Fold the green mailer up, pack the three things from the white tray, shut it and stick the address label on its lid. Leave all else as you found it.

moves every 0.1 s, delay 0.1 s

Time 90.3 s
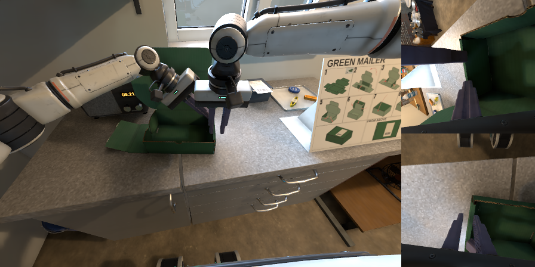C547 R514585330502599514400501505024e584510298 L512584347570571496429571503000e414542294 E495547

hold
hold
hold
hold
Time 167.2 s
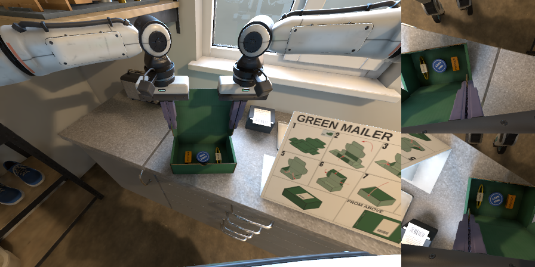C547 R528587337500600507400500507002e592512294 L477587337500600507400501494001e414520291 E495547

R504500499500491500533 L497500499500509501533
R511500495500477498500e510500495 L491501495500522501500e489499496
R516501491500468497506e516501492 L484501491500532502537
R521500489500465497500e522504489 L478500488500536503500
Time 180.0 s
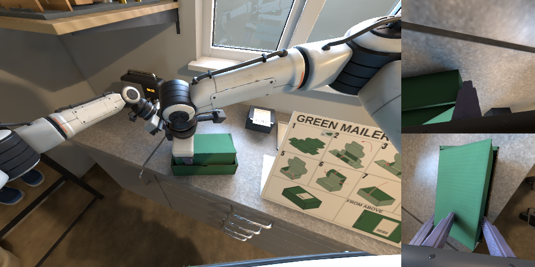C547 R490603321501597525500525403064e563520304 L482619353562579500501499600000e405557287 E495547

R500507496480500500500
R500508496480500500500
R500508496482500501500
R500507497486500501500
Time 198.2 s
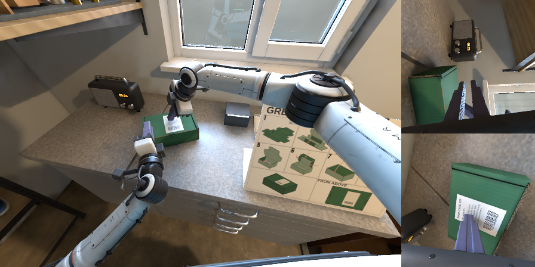C547 R467604368458586527527541413000e556539306 L450595348471509595492401507014e417611235 E495547

R508509477
R503516492
R499512499
R499504500
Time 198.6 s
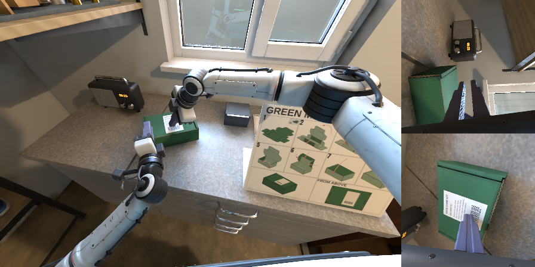C547 R470607360458586528526541413000e563538306 L450595349471509595492401507014e417610235 E495547

hold
hold
R510482502499500500512 L489497495502495500512
R523462504500500500536 L477493490503489501524
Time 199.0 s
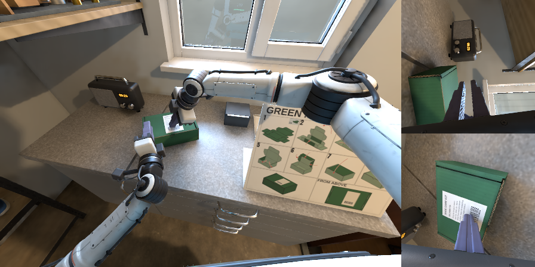C547 R470607360458587527527541413000e563538306 L449594348470508595492401506014e417610235 E495547

R538458508500500500500e532480496 L474492487503487502500
R549468510500500500540e538483493 L474492487503487502534
R554472512500500500540 L473492488503487501500
R551475510499500500537 L475493488503488501500
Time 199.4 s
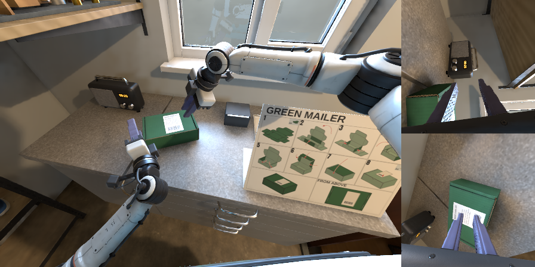C547 R491589364458586528526541413042e581529302 L436590342450503587493400499049e420612232 E495547

R530484506 L485495492502493501500
R509495502
R500500501500500499500 L499500500500499500500
hold
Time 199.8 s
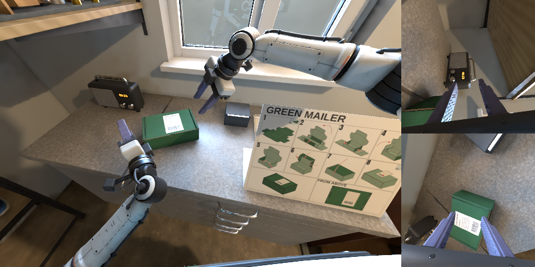C547 R499584366458586527526541412060e587529301 L432589340445501583494400497049e420612232 E495547

hold
L500500500
hold
hold
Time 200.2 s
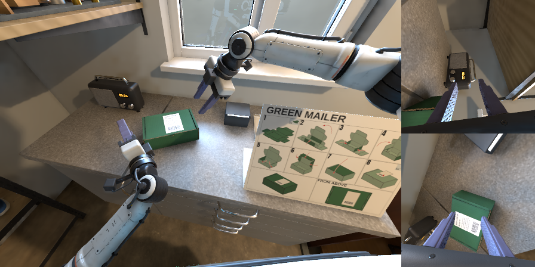C547 R499585366458587528526541412060e586529301 L432589340445501583494400497049e421612232 E495547

hold
hold
hold
hold
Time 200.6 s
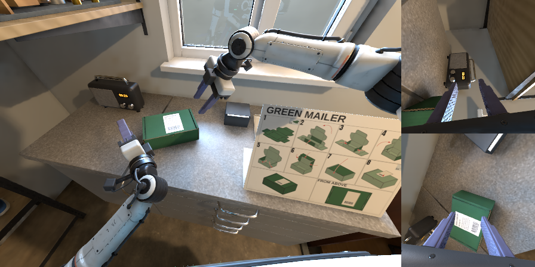C547 R499584366458587528526541412060e586529301 L432589340445501583494400497049e421612232 E495547

hold
hold
hold
hold
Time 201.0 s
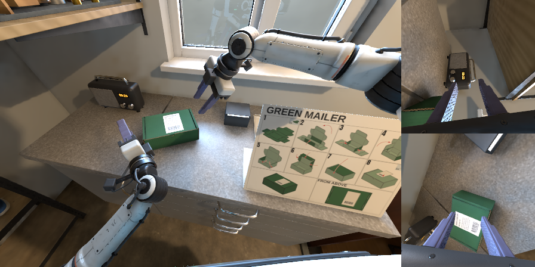C547 R499584366458587528526541412060e586529301 L432589340445501583494400497049e421612232 E495547

done
